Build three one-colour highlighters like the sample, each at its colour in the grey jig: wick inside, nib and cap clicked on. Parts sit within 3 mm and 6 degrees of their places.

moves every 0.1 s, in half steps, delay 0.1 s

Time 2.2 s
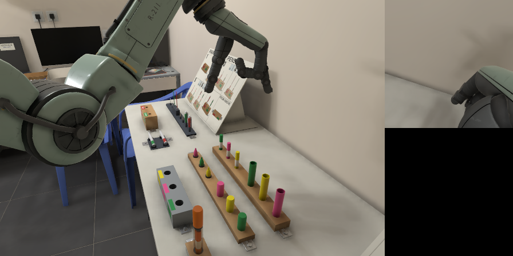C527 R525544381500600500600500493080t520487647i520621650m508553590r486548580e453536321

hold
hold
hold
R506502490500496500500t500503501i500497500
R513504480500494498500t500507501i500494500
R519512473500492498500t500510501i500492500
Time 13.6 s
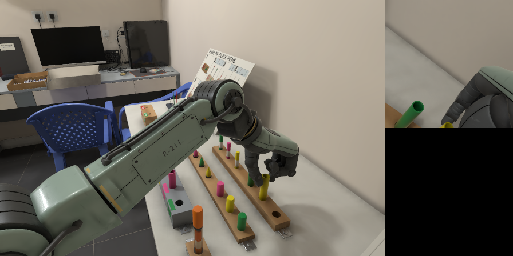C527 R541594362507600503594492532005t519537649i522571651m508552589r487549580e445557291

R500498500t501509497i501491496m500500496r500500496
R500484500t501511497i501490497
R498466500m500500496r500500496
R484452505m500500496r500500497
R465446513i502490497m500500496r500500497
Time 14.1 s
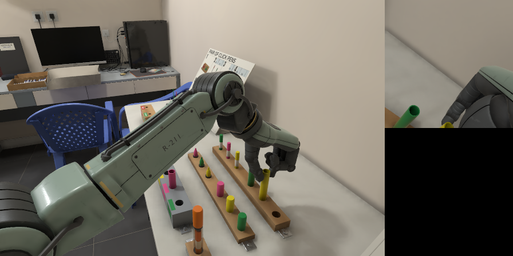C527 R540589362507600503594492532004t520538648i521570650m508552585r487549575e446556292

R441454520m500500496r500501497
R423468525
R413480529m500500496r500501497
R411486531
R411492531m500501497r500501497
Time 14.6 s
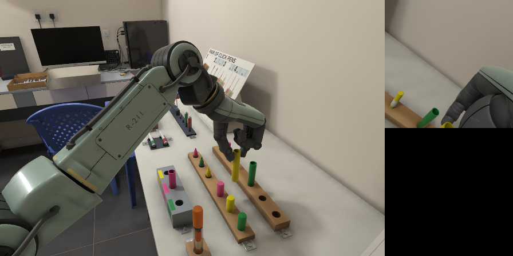C527 R521579368508600503594492532004t520538648i522570650m508553579r487550571e439558293

R411494531
R411498531
R411500531m500501499r500501498
R411504529
R413508529
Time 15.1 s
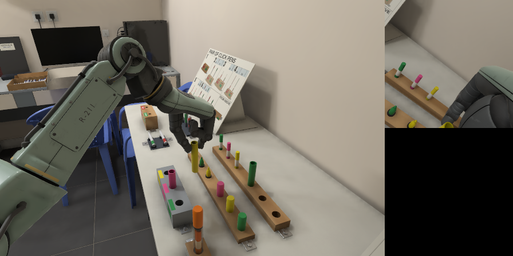C527 R496578376508600503594492532004t520538648i522570650m508554576r486551568e428561293

R425512525
R441512520
R463514513
R480512507
R492508504
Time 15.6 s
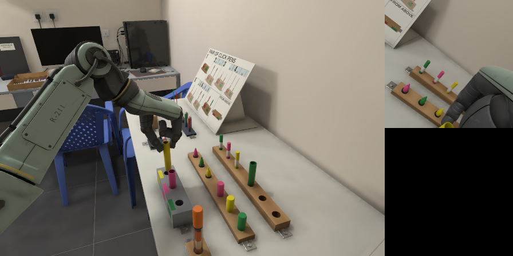C527 R480581381508600502594492532005t520538648i522570650m508554576r486551567e422562293

hold
hold
hold
R500504498
R500508498
R500512500
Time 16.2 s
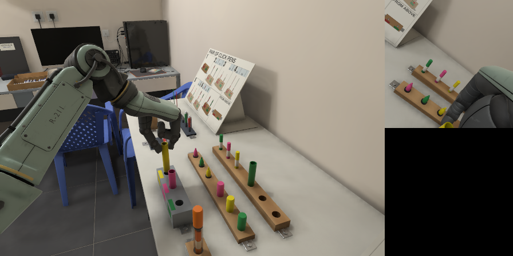C527 R480582382507600503594492532005t520538648i522570650m508554576r486552567e421562292

R500516500
R500522500
R500526500
R500532498
R500534500
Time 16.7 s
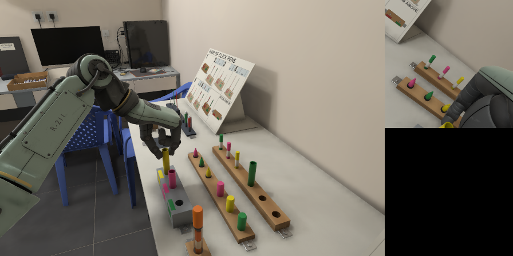C527 R480588382507600502594492532005t520538648i522570650m508554576r486552567e421563291

R500526500
R500516500
R500508500
hold
hold
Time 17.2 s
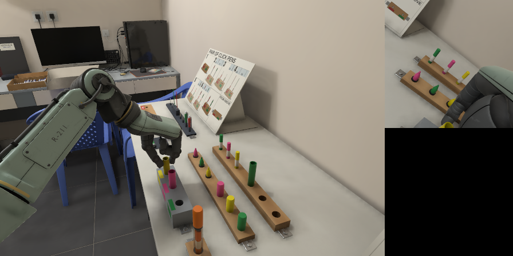C527 R480594382507600502594492532005t520538648i522570650m508554576r486552567e420563289

Rt501507498i501493498
R500502500t500502499i500498499
Rt500499500i500501500
hold
Rt500499500i500501500
Rt500499500i500501500
R500498500t500497500i499503500
R500494500t500494500i499508500m500499503r500499504
R500480500t500494500m500499504r500498506
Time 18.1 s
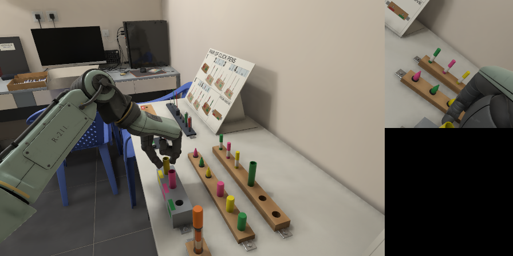C527 R480594382507600502594492532008t520536648i522573651m508554576r486552567e420563289

R504468498t500497500m500499509r500499506
R522458497m500499505r500499507
R544456496t500501500r500499506
R570464491i499500499m499500503r500499506
R589476487t500501500m499501504r500499503
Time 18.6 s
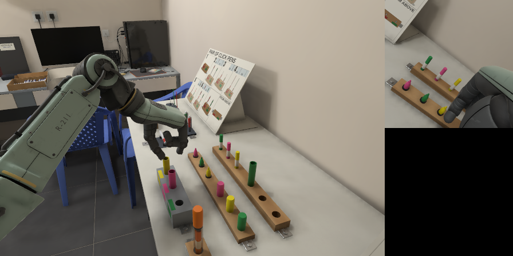C527 R484585381507600503594492532016t519531648i521580651m509553584r487549576e423562292

R597484488
R599490488m500500503
R599494488m500500502
R597500488
R597506486m500500501
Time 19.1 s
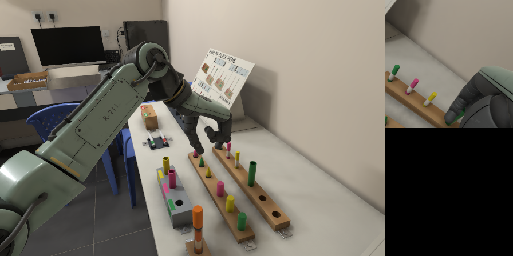C527 R511581378507600502594493532015t520532648i520580650m508553588r487548579e434558297

R595510486
R580516489
R562520492
R536520495
R516518499
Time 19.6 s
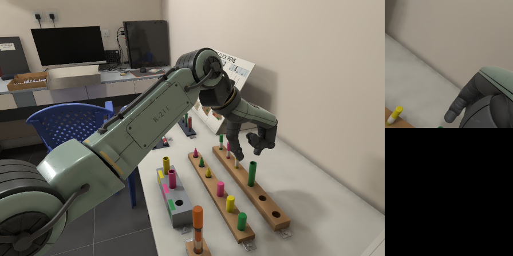C527 R534585375506600502594493532015t520532648i520580650m508553589r487548579e446553299

R504512500
hold
hold
hold
R500514500
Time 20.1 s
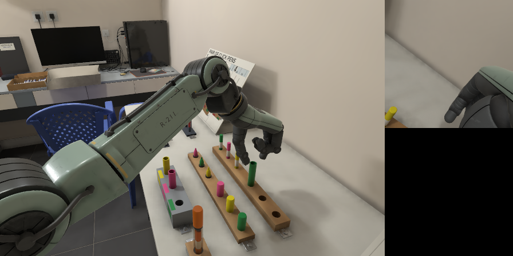C527 R536587374507600503594492532015t520532648i520580650m508552589r487548579e447553299

R500528500t500501500
R500530500t500504500i500496500
R500522500
R500514500t500504500
R500508500t500504500i501496500
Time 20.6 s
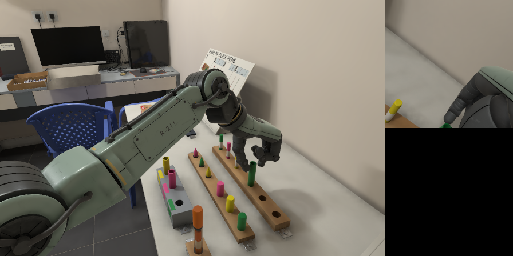C527 R536593375507600503594492532010t520535648i521577650m508553589r487548579e446554298

hold
Rt500503500i501496500
Rt500503500i500496500
R500498500t500504500
R500484500t500501499i500499499
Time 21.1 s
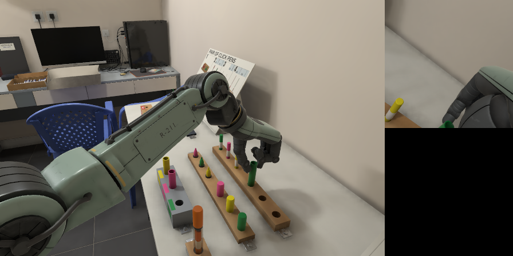C527 R536594375507600503594492532005t520539649i521573650m508553589r487548579e446554298

R498466498t500505498i500495498m500500498r500500498
R486450493t500509497i501491497m500500496r500500496
R470446487
R447454478m500500496r500500496
R429464469t501509498m500500496r500500497
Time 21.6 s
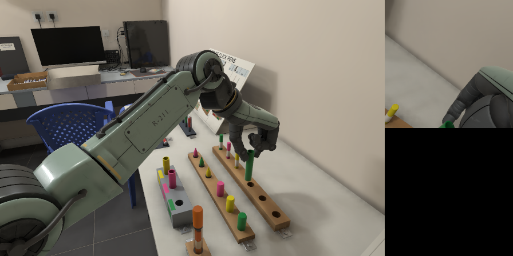C527 R532583373508600503594492532003t519540648i521572649m508553586r487548576e445554298

R419478463r500500497
R417486461m500500496r500501497
R417494461
R415498463m500500496r500501497
R415504463
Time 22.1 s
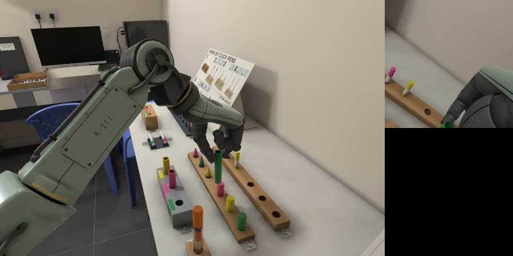C527 R510578362508600503594491532003t520540648i521572650m508553580r487549571e432562288

R417508463m500500497r500501497
R429512467
R445516474m500501498r500501498
R465516485
R480514493
